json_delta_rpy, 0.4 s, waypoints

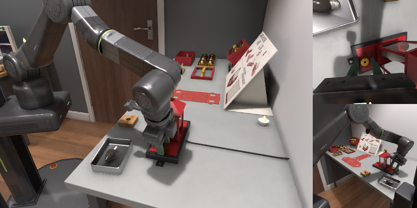R 587 -416 42, 13 27 -95, 51 80 30, 35. Base. Camera 520 -907 451, 9 88 -47, 99 -12 -4

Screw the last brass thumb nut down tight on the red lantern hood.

{"arm": {"position": {"x": 0.2, "y": -0.3, "z": 1.2}, "rotation": {"roll": -8.4, "pitch": -8.4, "yaw": 39.2}}, "base": {"forward": -0.1, "left": -0.1, "turn_left": 0.0}}
